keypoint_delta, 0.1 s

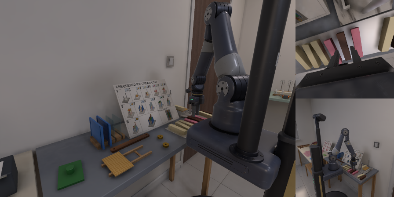R 307 322 844, 0 100 0, 75 0 67, 37. Base. Camera 385, 0 25 97, 100 0 0

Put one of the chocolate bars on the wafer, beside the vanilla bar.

R502502497500500501500500501 B500500500
